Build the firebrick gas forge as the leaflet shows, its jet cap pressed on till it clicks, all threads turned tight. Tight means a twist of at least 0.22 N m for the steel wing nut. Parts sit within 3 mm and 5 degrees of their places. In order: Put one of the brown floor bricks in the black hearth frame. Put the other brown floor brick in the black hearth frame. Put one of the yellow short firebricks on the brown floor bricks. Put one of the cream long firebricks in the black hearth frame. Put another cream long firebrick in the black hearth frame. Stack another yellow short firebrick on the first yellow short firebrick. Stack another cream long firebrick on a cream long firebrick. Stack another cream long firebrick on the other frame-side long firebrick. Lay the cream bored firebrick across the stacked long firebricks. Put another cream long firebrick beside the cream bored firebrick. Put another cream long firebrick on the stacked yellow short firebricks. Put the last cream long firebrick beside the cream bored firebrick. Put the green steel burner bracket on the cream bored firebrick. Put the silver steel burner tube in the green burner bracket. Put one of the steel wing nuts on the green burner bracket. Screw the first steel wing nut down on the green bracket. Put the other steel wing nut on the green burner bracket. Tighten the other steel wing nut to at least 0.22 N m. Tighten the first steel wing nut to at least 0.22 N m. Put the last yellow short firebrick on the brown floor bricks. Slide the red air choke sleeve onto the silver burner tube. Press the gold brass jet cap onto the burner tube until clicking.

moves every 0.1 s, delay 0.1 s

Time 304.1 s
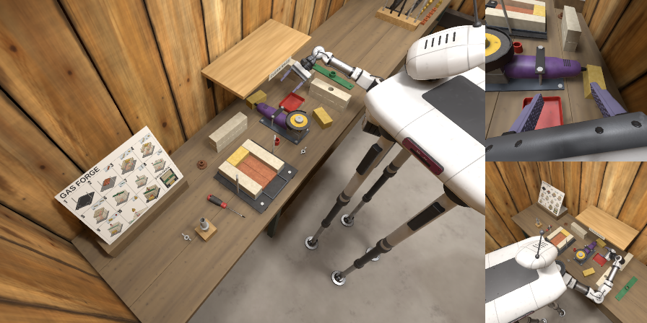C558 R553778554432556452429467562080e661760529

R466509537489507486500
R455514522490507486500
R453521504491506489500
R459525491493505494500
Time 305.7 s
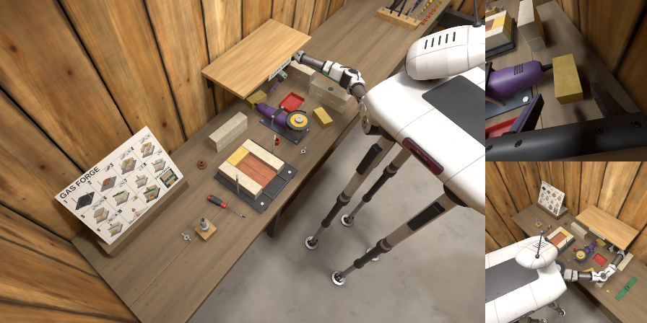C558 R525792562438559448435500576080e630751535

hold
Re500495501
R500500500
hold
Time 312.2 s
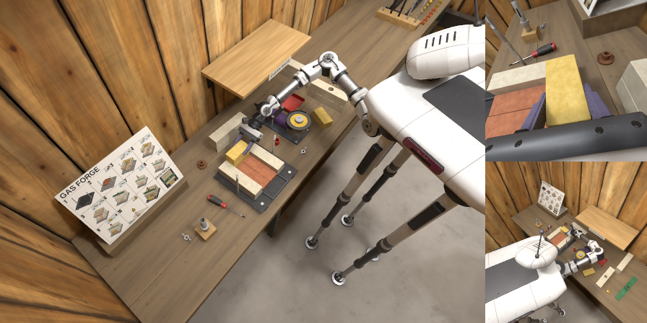C558 R488787448446558438424499565056e594722526

hold
R500500500500500500500
hold
R500491500
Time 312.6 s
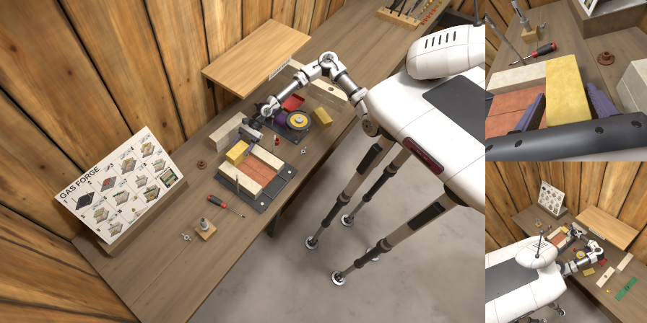C558 R488787448446558438424499565070e594722526

R500475500
R506464501501500502500
R517463502502500505500
R528465505502502504510
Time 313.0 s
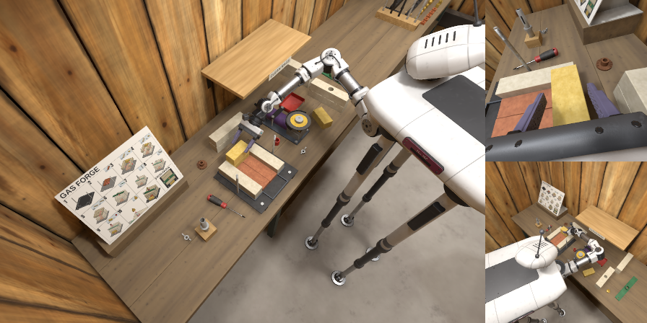C558 R490776449445557439424497565070e599713526

R535466510500505499500
R538467515497507495500
R538470521496508493500
R537474526496510491500e552482502
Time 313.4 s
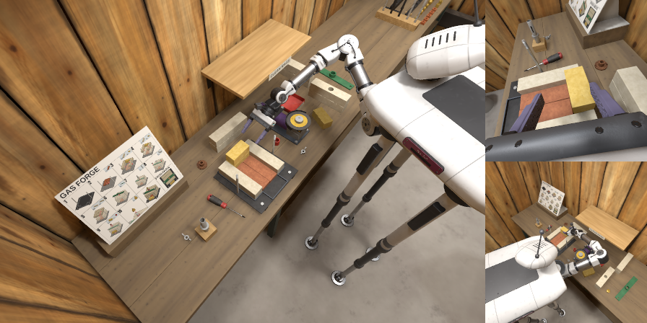C558 R505762454442558443430499571080e617697527

R537478531496511490500e555496505
R537482535496512490500e555506506
R536485540496512491500e554514506
R534489542497512491500e552518504
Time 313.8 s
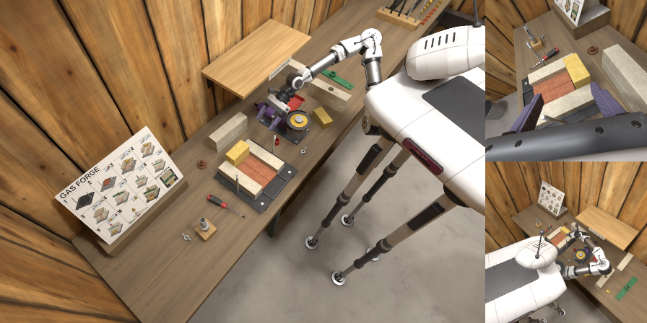C558 R521753467441563450443512582080e641697529

R533491544498513491500e549512498
R533493544499513492500e547510495
R533494545499513493500e544511493
R533495546499513493500
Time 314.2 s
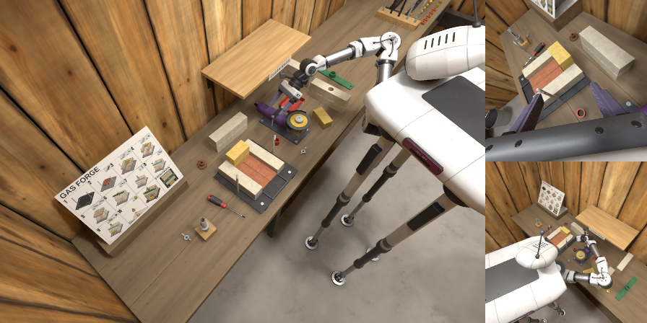C558 R535749486440569459461519590080e661702528

R532496546499512494500
R532497546500512494500
R532498546500513495500
R532498546500513495500
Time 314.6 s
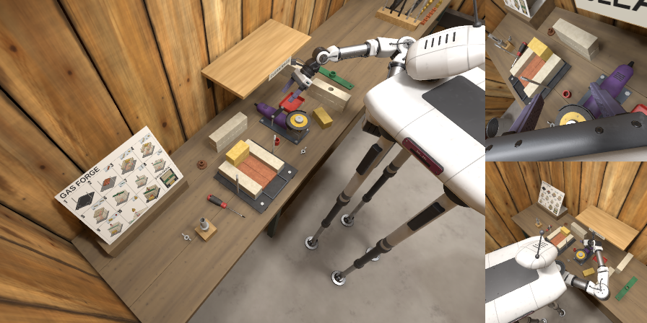C558 R549748506440574470481523595080e677702521

R532498546500512496500
R531499546501512496500
R531500546501513496500
R531501547501513497500e518504488
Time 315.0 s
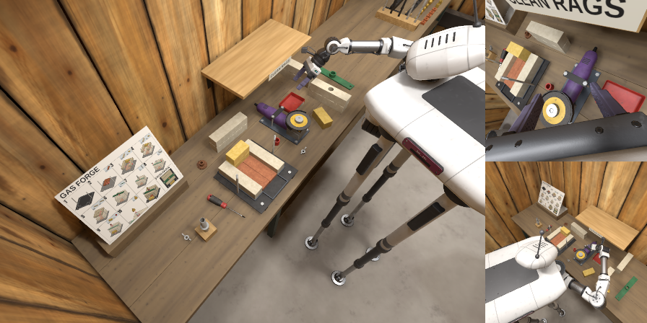C558 R563747525440578482500523597080e687701514

R531501547501513497500e517512492
R530503547501513497500
R528505548501513497500
R527508548501514497500
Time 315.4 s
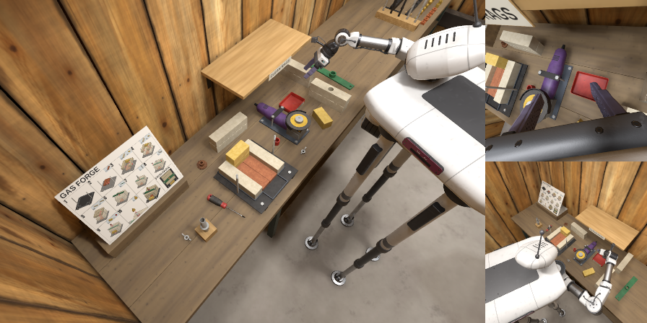C558 R576748546441580494520522596080e693705511

R527510549501514498500
R524513549501513497500
R521518549502514496500
R516524548504514494500
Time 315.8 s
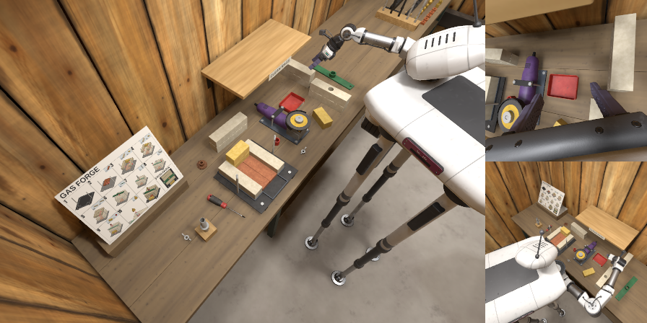C558 R586753567444583507539519590080e693705511

R512529547505514493500
R506532544506513493500
R499533539507511494500e480502516
R495530530507509494500e482509516
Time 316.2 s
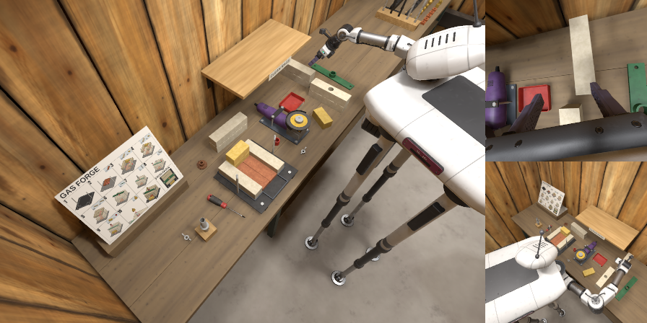C558 R591765587455586523557509581080e685704517

R493526522506507496500
R493517514504505497500
R496508506
hold
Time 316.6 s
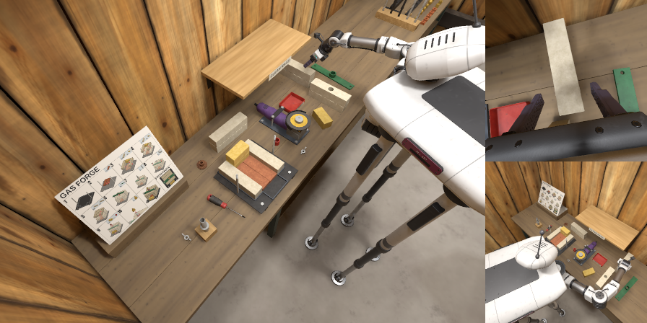C558 R588775595462587532565500576080e680707521

hold
hold
hold
R490510506500499500500
R482521512
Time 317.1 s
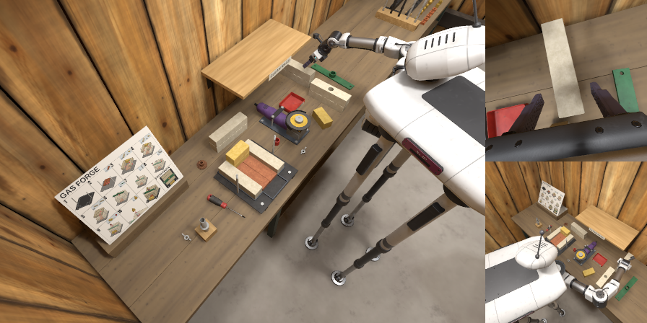C558 R588775595462587533565500576080e679708522

R478530515500499500500
R481531514
R485526511
R490520508
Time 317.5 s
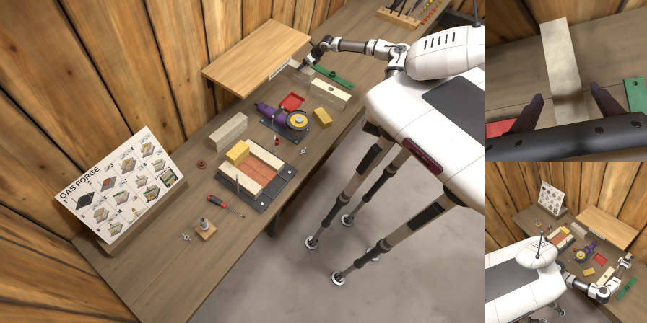C558 R579787601462587532564500577080e670716529

R495511504
hold
hold
R501499500500500500463
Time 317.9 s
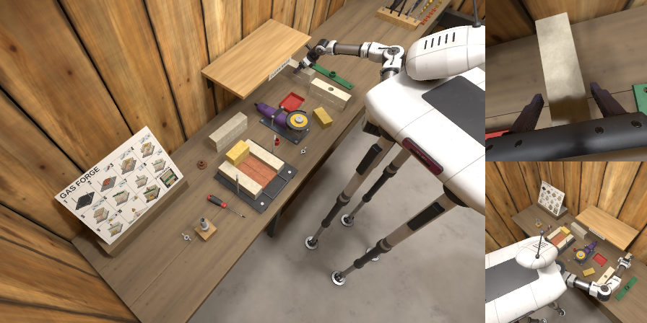C558 R577791603462587532564500577080e668718530

hold
hold
hold
hold
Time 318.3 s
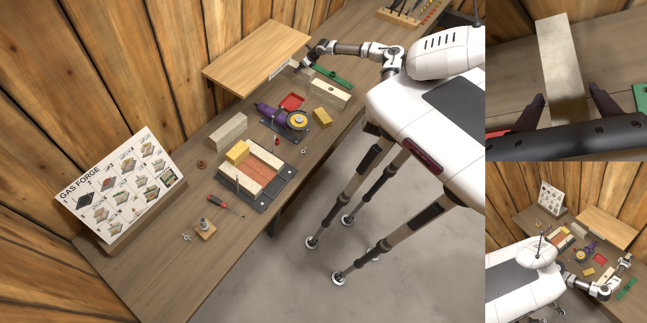C558 R578791603462587532564500577062e669718530

hold
hold
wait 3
R500492500
R500482500500499501500
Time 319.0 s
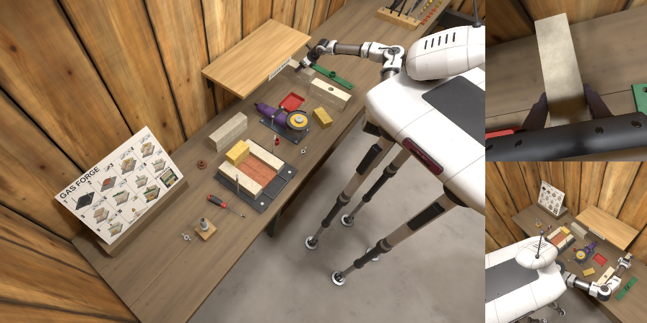C558 R578791602462587532564500577056e669717529

R501465497501496504500
R503451490501492508500
R505444481502488510500
R506444474502486510500
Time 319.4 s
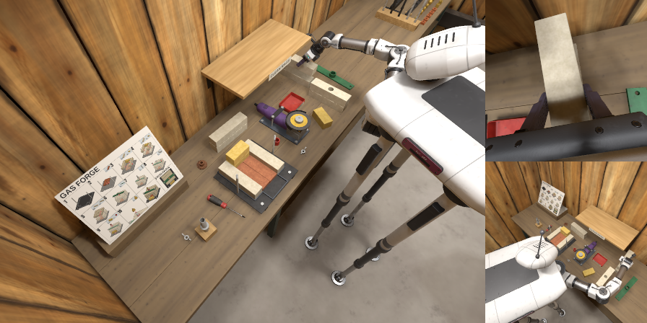C558 R579773598451583528555505584056e677714525

R506447465503484509500
R504451458505483507500
R500459450507482505500
R495466445508481502500
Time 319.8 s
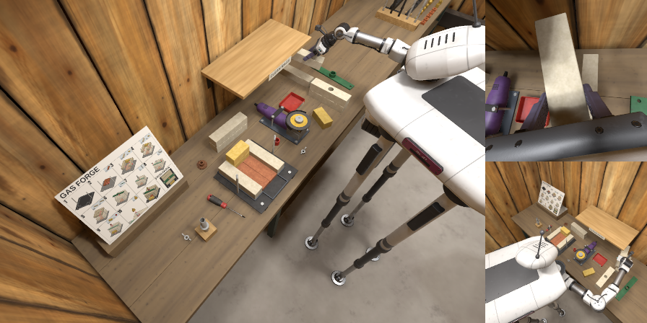C558 R581753581438576519532503595056e690713517

R489477442509480499500
R482486441511480496500
R477492441511481495500
R474494441511481494500
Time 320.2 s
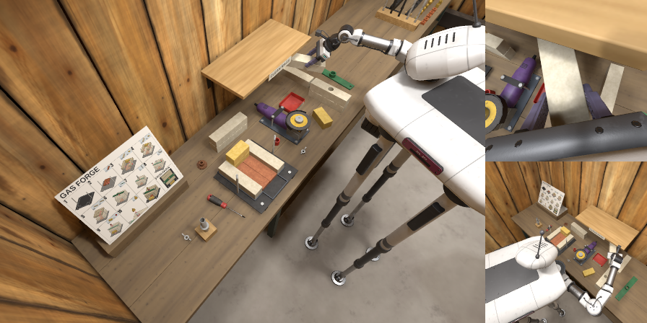C558 R574746556437577512504487599056e693709513

R472496442511480493500
R471498444511480493500
R470500445510481493500e474494517
R469501446510481492500e466497522
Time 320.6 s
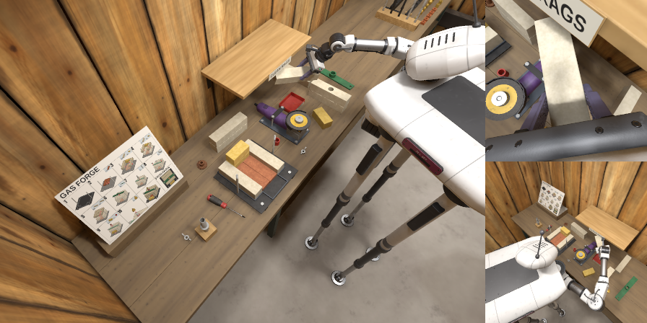C558 R562746532444582508474473593056e685702516

R468502447509480492500e458502526
R467502447509480492500e452499525
R467503447508479493500e444503524
R467503448508479492500e437506523
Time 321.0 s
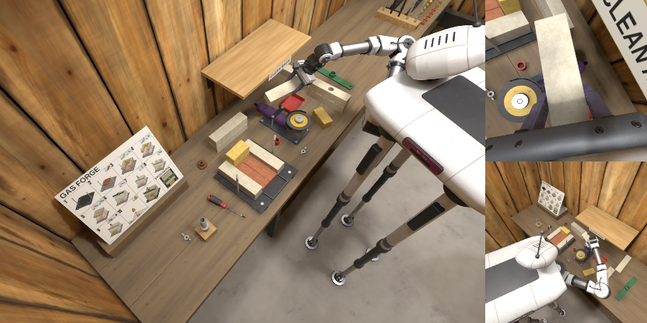C558 R548748509453588504444466576056e664701527

R467504448507479492500e431506518
R466504448506479492500e429495508
R467505448505478492500e425502503
R467505448505477491500e423506498
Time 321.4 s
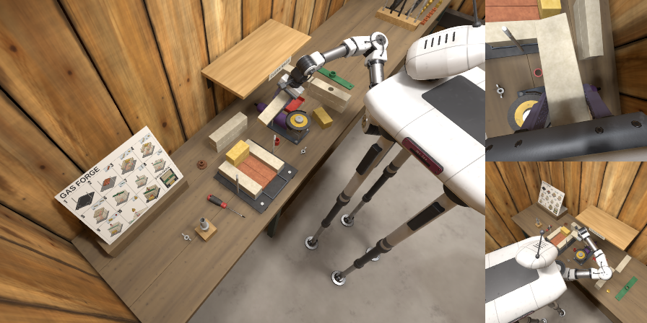C558 R534750487465594500419469550056e633702531

R467506449504477491500e425503490
R467507449503476491500
R467508448502475490500
R467509448501474489500
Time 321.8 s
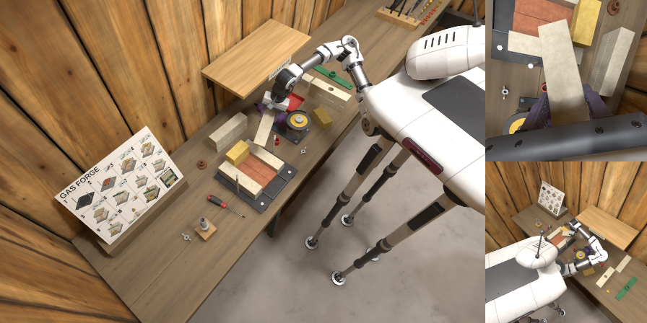C558 R520754465481598495403482517056e601703524

R467509449499473489500
R467509449496473489500
R466510450494472489500
R466512451493471488500e444518449
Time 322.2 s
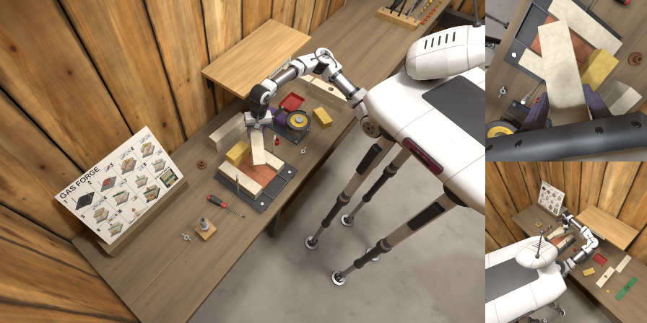C558 R506759443502599487403499476056e574710507

R467513454490471489500
R468513457488473490500
R473515465486475491500
R479515472485477492500
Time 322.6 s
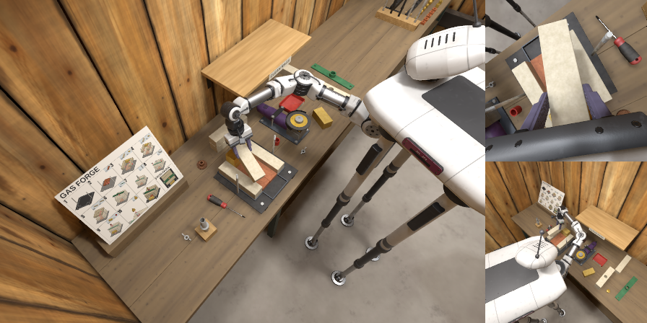C558 R493765424526594477421506438056e555720483

R485513481486482494500
R490510488488487496500
R495505495493493498500
hold
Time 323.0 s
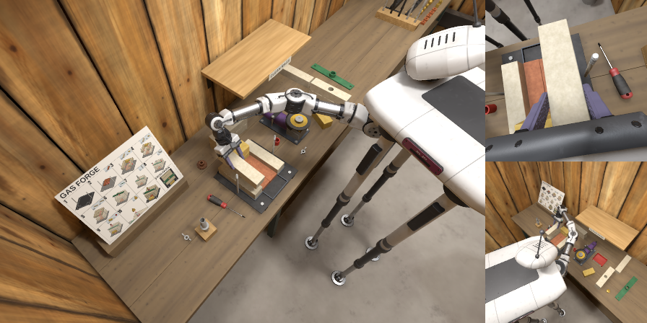C558 R488770418538587468436500423056e549728470

hold
R500498501
R500499501499501499500
R498499500497501496500
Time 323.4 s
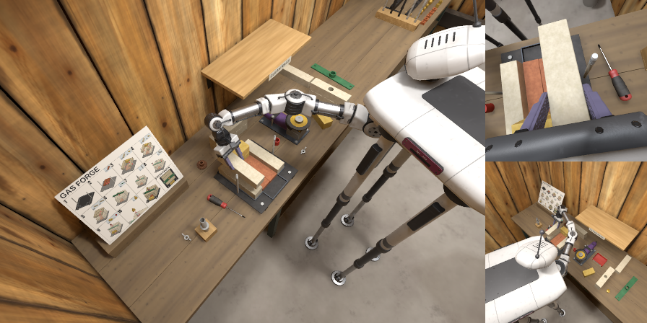C558 R488770419538587468436500423056e549728470

R497500499496501493500
R498501498497501495500
R499504499
R500512501
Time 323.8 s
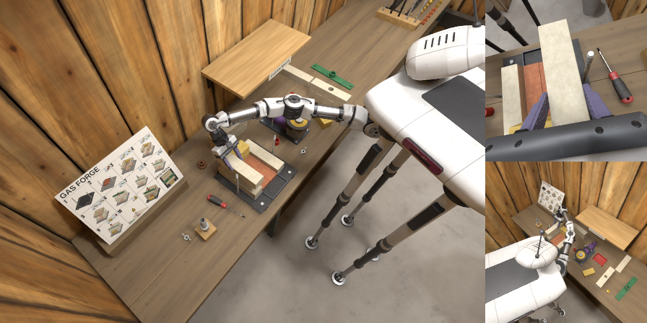C558 R487772418543583464435501424056e548730466

R500521500
R500525500
R501523500
R501517500
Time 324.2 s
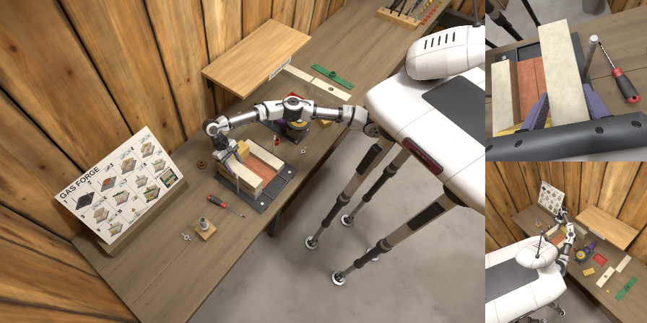C558 R487782418543583464435501424056e548735466

R500511500
hold
hold
R501499500
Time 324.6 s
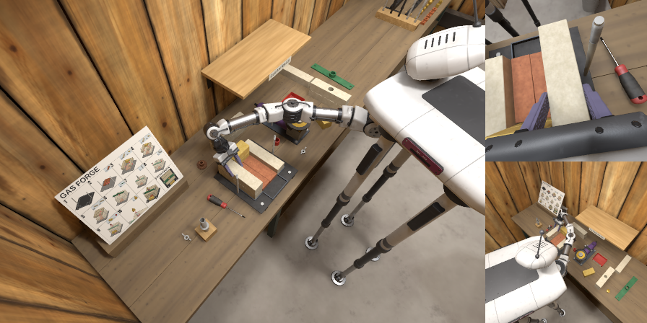C558 R487785418542583464435501424056e548736466

hold
hold
R501501500500499499514
hold
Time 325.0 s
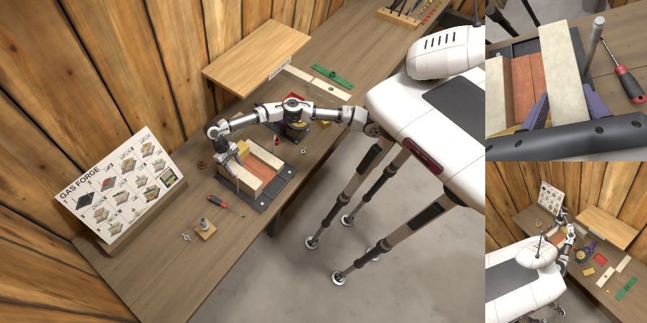C558 R487785418542583464435500424056e548736466

hold
hold
hold
R500500500
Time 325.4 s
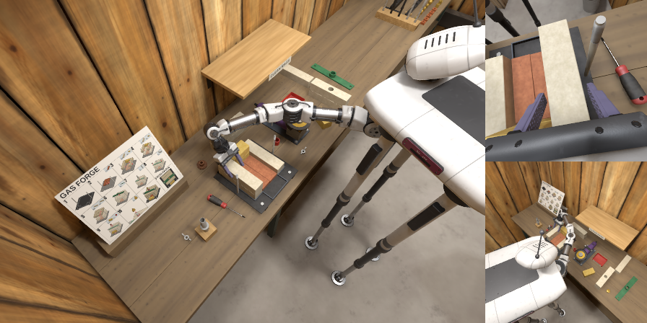C558 R487785418543583464435501424070e548737466

R500497500
R500484500
R501470501501501500500
R505467504509506502500
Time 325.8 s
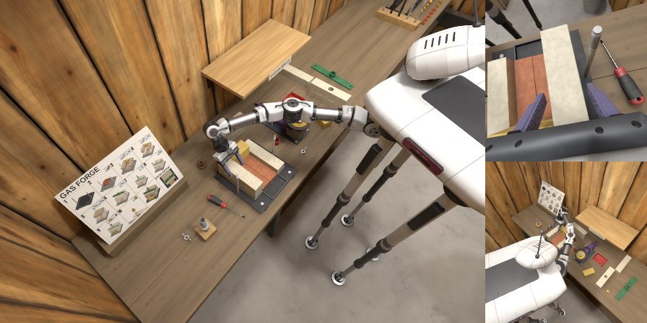C558 R487779418543583465435501424070e548733466

R512471510517512503511
R522474520520518504500
R530476530520522506500
R536479538518524507500e535464559
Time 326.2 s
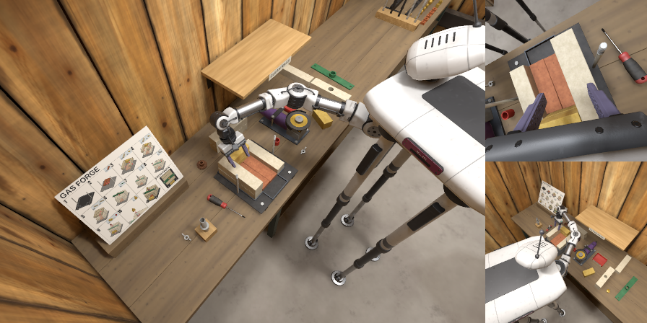C558 R496767426530593480418514444080e555722484

R538481542515525508500e542465557
R539483545511525508500e548469554
R539484546509525508500e552472549
R538486547507524508500
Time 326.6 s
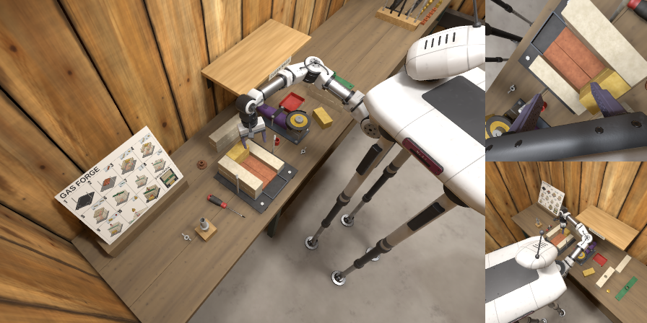C558 R512760445513599490403510480081e575708507

R537488547506523508500
R537489548504523508500e560493537
R537489548503523509500e562503535
R536489549502522509500e566503530
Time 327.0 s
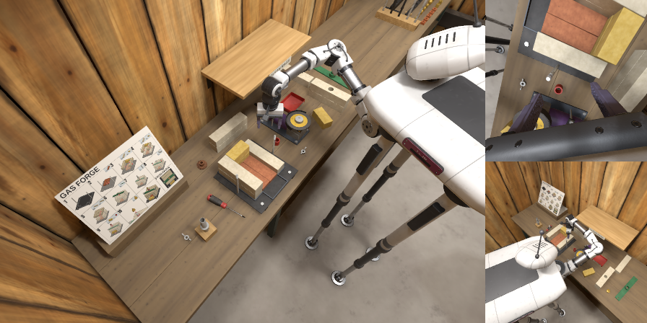C558 R528755465497600495401497515081e600704524

R535489549501522509500
R535490549500522509500
R535491549499521509500
R535492550498521509500
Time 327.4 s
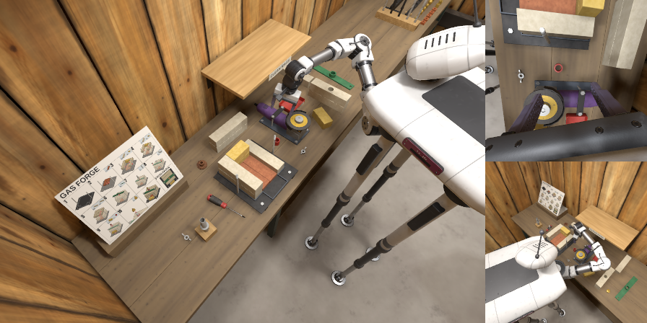C558 R543751486482598498412484545081e631704532

R534492551498521509500
R533492551497521509500
R533493550496521509500
R532494552495520509500
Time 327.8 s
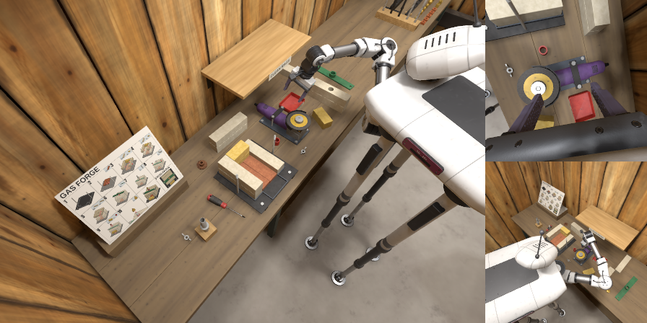C558 R557748508468595502434476571081e661711531

R531495553494520509500
R530496553493520509500
R529496553493520508500
R528498554492520508500
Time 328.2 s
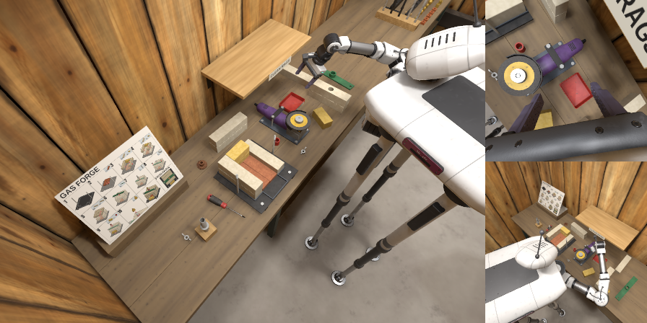C558 R570746531456590503461478589081e681721524

R525500556491520507500
R523503557491520507500
R521505557490519506500
R516508558489519505500
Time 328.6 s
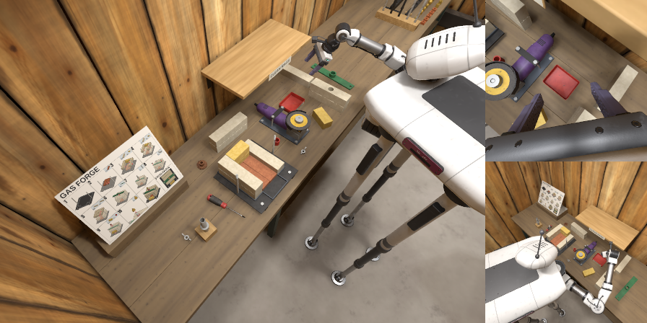C558 R580746555448585505490489599081e688728520

R510512559489519503500
R504518558489518501500
R500522557490518499500
R494527554490517497500
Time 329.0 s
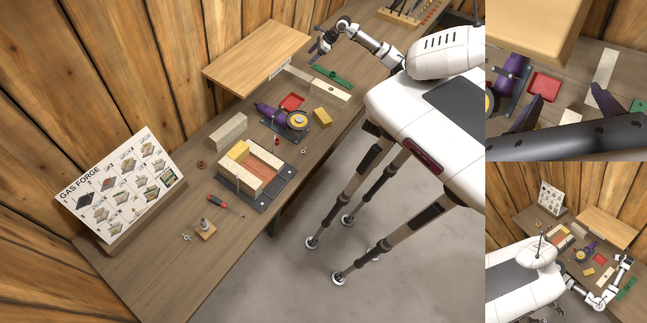C558 R583753581447585504517506598081e682731525

R490531552491517495500
R485536549492517493500
R482539545492517492500
R481541539493517491500
